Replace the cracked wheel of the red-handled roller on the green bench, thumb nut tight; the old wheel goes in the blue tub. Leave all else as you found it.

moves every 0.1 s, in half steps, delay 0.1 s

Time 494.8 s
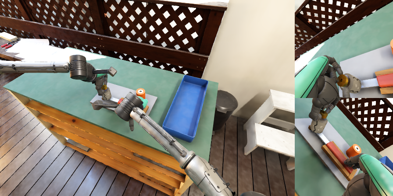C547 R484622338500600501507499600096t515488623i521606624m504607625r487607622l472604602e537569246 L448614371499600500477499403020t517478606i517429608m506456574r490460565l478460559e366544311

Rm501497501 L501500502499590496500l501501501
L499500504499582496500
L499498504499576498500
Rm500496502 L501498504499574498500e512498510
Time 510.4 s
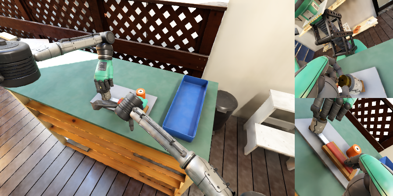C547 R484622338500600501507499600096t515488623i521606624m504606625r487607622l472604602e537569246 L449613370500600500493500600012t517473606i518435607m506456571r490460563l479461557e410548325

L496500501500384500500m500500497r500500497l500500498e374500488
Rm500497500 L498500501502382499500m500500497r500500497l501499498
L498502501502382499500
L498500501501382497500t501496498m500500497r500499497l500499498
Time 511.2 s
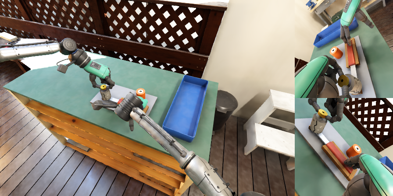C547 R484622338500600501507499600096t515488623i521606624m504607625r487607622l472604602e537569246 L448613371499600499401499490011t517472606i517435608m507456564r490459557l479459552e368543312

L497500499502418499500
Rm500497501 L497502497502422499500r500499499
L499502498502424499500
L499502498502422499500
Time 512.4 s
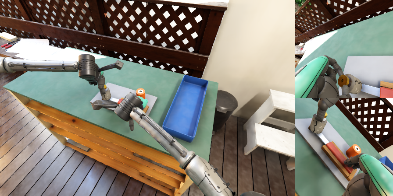C547 R484622338500600501507499600096t515488623i521606624m504606626r487607622l472604602e537569246 L447613370501600500550499413012t517472606i517435608m507455563r490457556l478458551e383548320

L502500499499382503500
L501498497499390503500t500497498i501505498
L501500497499422503500t500499500i500501500
L499500498499458503500t500501500i500499500
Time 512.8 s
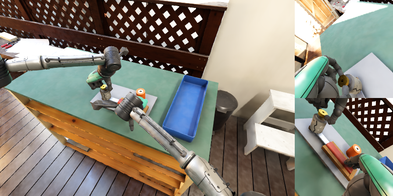C547 R484622338500600501507499600096t515488623i521606624m504606625r487607622l472604602e537569246 L448613370501600500597499474012t517472606i518435608m507455563r490457556l478458551e400553323

Rm500497501 L500500500501484502500t500502500i500499500
Lt500502500i500498500
L500500500500500500500t500503500i500498500
Lt499505500i499495499m500501502r500501502l500501501
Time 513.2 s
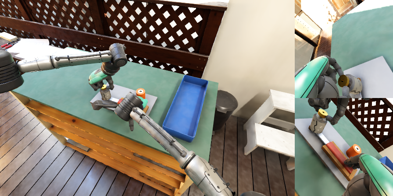C547 R484622338500600501507499600096t515488623i521606624m504606625r487607622l472604602e537569246 L448613370500600500599500486015t517474607i517433608m507455563r490457556l478458551e401554324

Lt499503499i499496499m500501506r500501504l500501503
L500500500500510500500t500501500m500502507l501502506
L500500500500550500500m500501507r500501506e463484498
L499500503500592500500m500500505l500501502
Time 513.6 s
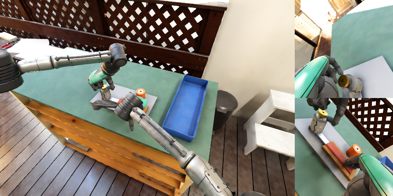C547 R484622338500600501507499600096t515488623i521606624m504606625r487607622l472604602e537569246 L448613370500600500598500480020t516478606i517428607m507457569r490459560l479460555e399552323

L496498501500612500500i500501500m500499504r500501505l500500502
Rm500498501 L498500501498616501500r500500502
L500500500498616501500r500500502l501501502
L501500502499616498500l500500502e406466464
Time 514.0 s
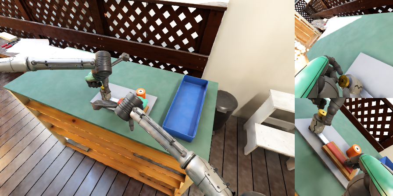C547 R484622338500600501507499600096t515488623i521606624m504606625r487607622l472604602e537569246 L447613370499600500554500416020t517478607i517429607m507456574r490460565l478461558e380548319

Rm500498500 L499500503499616498500l500500502
L499500503499614498500
L501500502499606498500
L501500502499598498500
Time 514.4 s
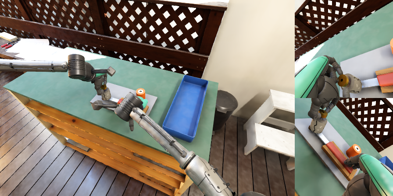C547 R484622338500600501507499600096t515488623i521606624m504606625r487607622l472604602e537569246 L447613370499600500475499403019t517477607i517429607m507456574r490460566l478461560e366542311

L501500502499590498500
L501500504499582498500
L502498506499576496500
L501498504499574498500
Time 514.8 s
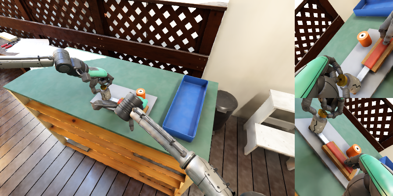C547 R484622338500600501507499600096t515488623i521606624m504606625r487607622l472604602e537569246 L448613370499600500423499436020t517477607i517429607m507456574r490460566l478461560e363541309

L501498504499576498500
L503500501499578498500
Rm500497501 L503500501499588498500e547514530
L504500499500602500500
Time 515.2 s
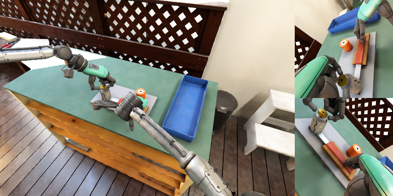C547 R484622338500600501507499600096t515488623i521606624m504606625r487607622l472604602e537569246 L448613371500600500401500485020t517477607i517429607m507456574r490460566l478461560e369544313

L504498501499612498500
Rm500498501 L503502497498616501500
L501500497498618501500e621514542
L502498499500618500500
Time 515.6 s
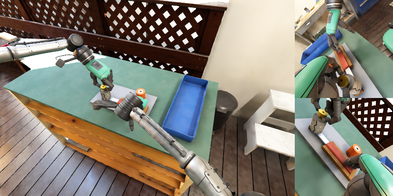C547 R484622338500600501507499600096t515488623i521606624m504606625r487607622l472604602e537569246 L448613371500600500420500560020t517477607i517429607m507456574r490460566l478461560e390548322

L502498499501618502500
L501500497501618502500
L499500498499598503500t501495499i501505500
L498500501499562504500e558490496
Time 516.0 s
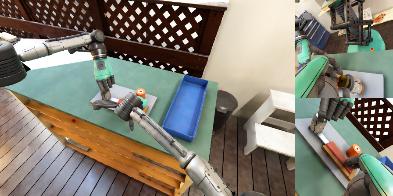C547 R484622338500600501507499600096t515488623i521606624m504606625r487607622l472604602e537569246 L449613370502600500490500600019t517477607i517430607m507456574r490460566l478461560e413549325

L498500501501530504500t500496500i500505500
Lt499502500i500505500
L498500501t500502500i500501500
Lt500498499i500502499m500500499r500500499l501500499
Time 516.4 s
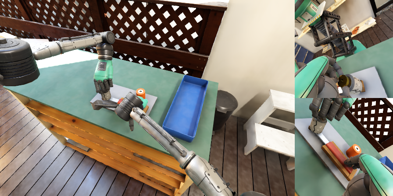C547 R484622338500600501507499600096t515488623i521606624m504606625r487607622l472604602e537569246 L449613370501600500511500599015t517475607i517435608m507456574r490460566l478461560e416548325

Lt500495499i501504498m500500497r500500497l501500497
Lt500494498
L500500500501476502500t500494498i501507497m500500497r500500497l501500497
L500500500501432502500m500500497r500500497l501500498
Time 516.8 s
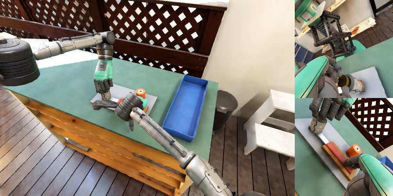C547 R484622338500600501507499600096t515488623i521606624m504606625r487607622l472604602e537569246 L449613370500600500505500600012t517473606i518436607m507456571r490460563l479461557e415548325

L499500503502398499500i501507498m500500497l500500498
L499500503501384497500t501495498m500500497r500500497l500500498e378500493
L499500503499382498500m500500497l500500498
L498500501499382498500m500500497r500499497l500499498
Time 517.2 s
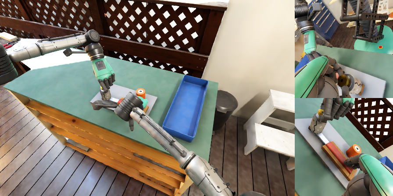C547 R484622338500600501507499600096t515488623i521606624m504606625r487607622l472604602e537569246 L448613371499600500434499575011t517472606i518435608m507456567r490460560l479461554e394548323

L498500501502382499500
L498500501502382499500m500500497r500499498l500499498e388472455
Rm499499500 L497500499501390497500
L497500499501402497500
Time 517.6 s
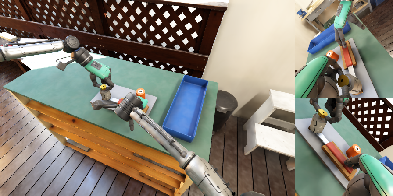C547 R484622338500600501507499600096t515488623i521606624m504606625r487607622l472604602e537569246 L448613371499600500400499503012t517472606i518435608m507456564r491459557l479459552e372544315

L497502499502412499500m500499499r499499499l500499499
Rm500498501 L497502499502418499500
L499502498502422499500
L499500498500424500500
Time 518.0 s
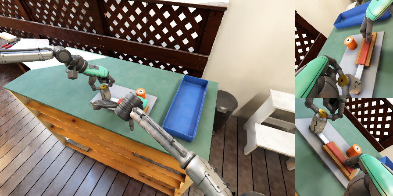C547 R484622338500600501507499600096t515488623i521606624m504607625r487607622l472604602e537569246 L448613371500600500416499446012t517472606i518435608m507455563r490458556l478458551e364541309

L499500498500424500500
L499500498502420499500
L499500498503416501500
L499500498503404501500
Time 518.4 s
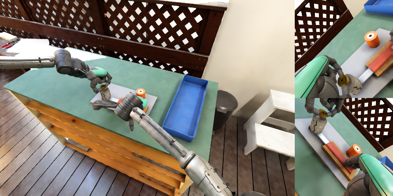C547 R484622338500600501507499600096t515488623i521606624m504607625r487607622l472604602e537569246 L447613371500600499458499409012t517472606i518435608m507455563r490458556l478458551e364542310

L499500498501392502500e553516536
L501500497501386502500
L502498499501384504500
L501500497501382504500e595524540
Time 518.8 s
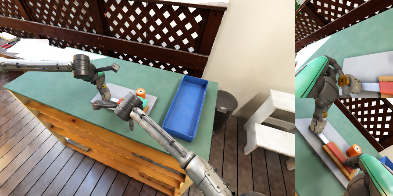C547 R484622338500600501507499600096t515488623i521606624m504607625r487607622l472604602e537569246 L447613370501600500535499406012t518472606i518435608m507455563r490458556l478458551e377546318

L501500497501382502500
L501498497501382502500
L501500497499384503500t500496498i501506497r500499499
Rm500497500 L502500499499412503500t500498499i500503499r500499500e572516510
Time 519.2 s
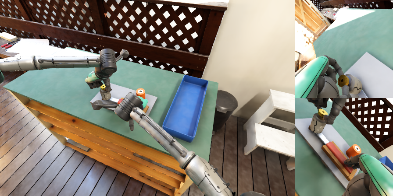C547 R484622338500600501507499600096t515488623i521606624m504607625r487607622l472604602e537569246 L447613370501600501593499463012t518472607i518435608m507455563r490458556l478458551e396551323

L502500499499450503500t500501500i500499500r500501500
L500498500500478500500i500499500r500501500
Lt500502500i500499500
Lt500503500i500498500
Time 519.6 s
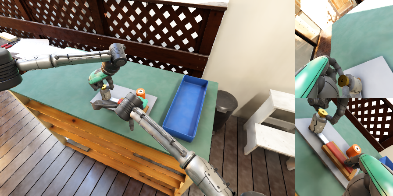C547 R484622338500600501507499600096t515488623i521606624m504607625r487607622l472604602e537569246 L448613370501600500599499486015t517474607i517433608m507455563r490459556l478458551e401552324

Lt500505501i500495500m500500501r500500501l500500501
Rm500497501 Lt499504499i499496499m500501505r500501504l500501501
L500500500498504501500t499501499m500502507r500501503l501502505
L500500500498536501500t500499499m500502507r500501506l500501503
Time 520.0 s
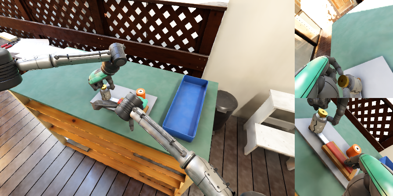C547 R484622338500600501507499600096t515488623i521606624m504607625r487607622l472604602e537569246 L448613370500600500599500485020t517478606i517429608m507457567r490459559l478460553e401552324

L498500501500576500500m500500506l501501505
L498500501502602499500m500499504l501501504
Rm499497502 L498498501500608500500m500499503r500500502l501501504e415472484
L498498501500608500500r500500502l500500502
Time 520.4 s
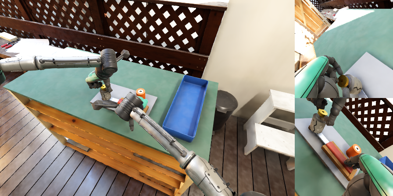C547 R484622338500600501507499600096t515488623i521606624m504607625r487607622l472604602e537569246 L447613370500600500570500429019t517477606i517429607m507457573r490460564l479461558e387548322

L501500502500608500500r500500502
Rm500497501 L500502500499608498500l500500501
L501500502499610498500r500500501
Rm500497500 L499500503499608498500
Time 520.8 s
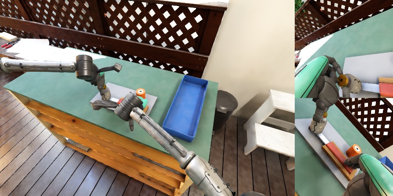C547 R484622338500600501507499600096t515488623i521606624m504606626r487607622l472604602e537569246 L447613370499600500500500400019t517477606i517429607m507456574r490460566l479461560e370544314

L501500502499604498500
L501500502499596498500
L501498504499584498500
L499498504499576498500
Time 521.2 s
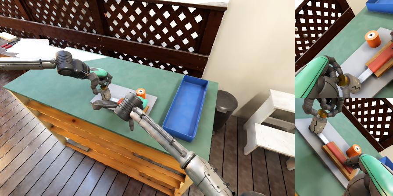C547 R484622338500600501507499600096t515488623i521606624m504606625r487607622l472604602e537569246 L447613370499600500436499423019t517477606i517429607m507456574r490460566l479461560e363541309

L501500504499574498500
L501500504499574498500e515498512
L501500502499574498500
L503498501499582498500
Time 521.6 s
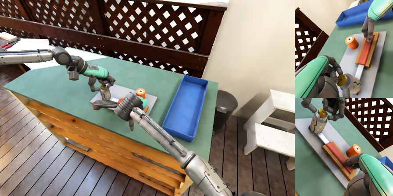C547 R484622338500600501507499600096t515488623i521606624m504606625r487607622l472604602e537568246 L447613371500600500406500465019t517477606i517429607m507456574r490460566l479461560e365541311

L504500499498592501500
L504498501499600498500
L504498499499606498500
L501500497500610500500e598516541
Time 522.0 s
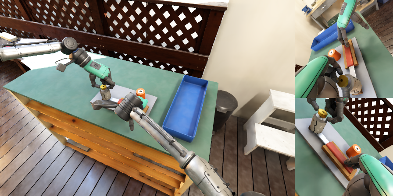C547 R484622338500600501507499600096t515488623i521606624m504606625r487607622l472604602e537569246 L448613371500600500406500533019t517477606i517429607m507456574r490460566l479461560e378546318

L502500499500610500500
L502500499501610502500
L501500497499610503500
Rm500497501 L499498498499590503500t500495500i500505500
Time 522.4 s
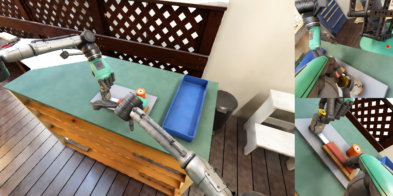C547 R484622338500600501507499600096t515488623i521606624m504606625r487607622l472604602e537569246 L448613370501600500457500590019t517477606i517429607m507456574r490460566l479461560e401549325

L500498500501556502500
L498500501501526504500
L500500500501510502500t500502500i501505500
Li501505500
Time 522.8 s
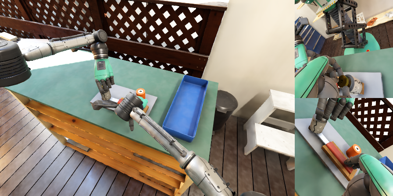C547 R484622338500600501507499600096t515488623i521606624m504606625r487607622l472604602e537569246 L448613370501600500482501598014t517474607i517434608m507456574r490460566l479461560e409548325

Li500502500
Lt500497499l500500499
Lt500495498i500503498m500500497r500500498l500500498
L499500503501472502500t500493498i501505497r500500497l501500497e475494501
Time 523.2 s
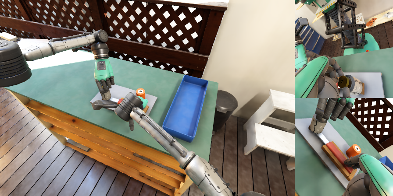C547 R484622338500600501507499600096t515488623i521606624m504606625r487607622l472604602e537569246 L448613370500600500482500598013t517474606i518436608m507456573r490460566l478461559e409548325

L499500503501428502500t500495498m500500497r500500497
L498500501500398500500t500494499i501507498m500500497r500500497l501499497
L498500501501388497500m500500497r500500497e372492474
L498500501502386499500m500500497r500500497l500500498
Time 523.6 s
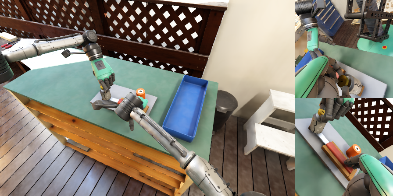C547 R484622338500600501507499600096t515488623i521606624m504606625r487607622l472604602e537569246 L448613371499600500429499570012t517473607i518436608m507456569r490460561l479460555e391548323

L498500501500384500500t501495498m500500497r500500497l500500498
L498500501499388498500
L497502499501394497500m500500497r500499497l500499498
L497502499502404499500
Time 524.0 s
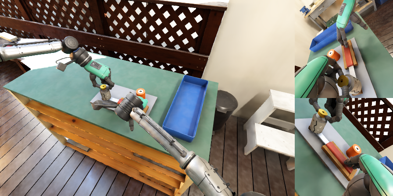C547 R484622338500600501507499600096t515488623i521606624m504606625r487607622l472604602e537569246 L448613371499600500400499498011t517472607i518436608m507456566r490460558l479460553e371544314

L497502499502414499500
L497502499502422499500i501507497m500499498r500499499l500499499
L497502499502426499500
L497502499500426500500
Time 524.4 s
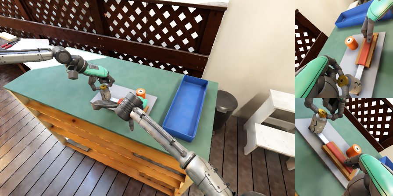C547 R484622338500600501507499600096t515488623i521606624m504606625r487607622l472604602e537569246 L448613371500600500417499444012t517472606i517435608m507455563r490459557l478459552e363541309

L499502498500426500500r499499499l500499499
L499502498503424501500e506496506
L499500498503414501500
Rm500497500 L500500500503402501500
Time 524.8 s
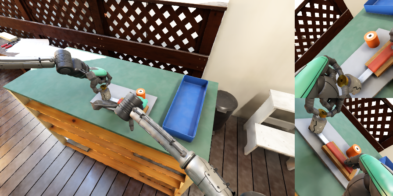C547 R484622338500600501507499600096t515488623i521606624m504606625r487607622l472604602e537569246 L447613370500600499459499409012t517472606i518435608m507455563r490458556l478458551e365541310

L500500500503394501500
L499498498503394501500
L499492498501426502500
L500486500501468502500
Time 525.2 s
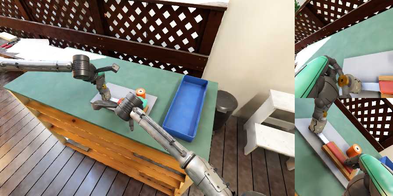C547 R484622338500600501507499600096t515488623i521606624m504606625r487607622l472604602e537569246 L447612370501600500524500403012t518472607i517435608m507455563r490458556l478458551e375545316

L500482500
L500482500
L500488500
Rm500497501
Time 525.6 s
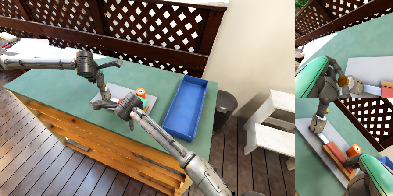C547 R484622338500600501507499600096t515488623i521606624m504607625r487607622l472604602e537569246 L447609370500600500527500404012t518472607i517435608m507455563r490458556l478458551e375544317

hold
Rm500497502
R501502497
R501486497 L511492507500506500500
R502466499498504501500 L522486515500512500500
R509436497500506500500m500500499 L544486529500520500500e529494515
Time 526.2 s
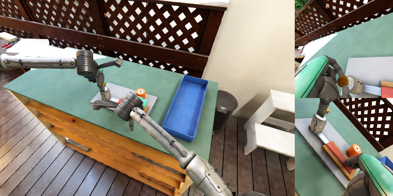C547 R484621337500600500508500600096t515488623i521606624m504604626r487607622l472604602e538568247 L449608371500600500524500403012t518472607i517435608m507455563r490458556l478458551e376544317

R521420488500508500500m500502499e526466501 L563494539500526500500e546498522
R543424478498510501500 L574504546500530500500e555504523
R563436469498510501500 L572516546500532500500
R579456461498510501500 L555540535502534499500
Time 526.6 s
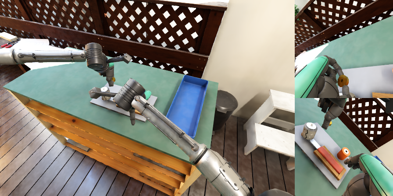C547 R490606335500600500514500599096t515488623i521606624m504606626r487607622l472604602e546562244 L461608380500600499506499400012t518472607i517435608m507455563r490458556l478458551e387545322

R586470456499510498500 L533566520501534497500
R590478455499508498500e557488441 L513580508501530497500
R588478456500508500500e555484440 L503578501502526499500
R591478457500508500500 L499562498502520499500
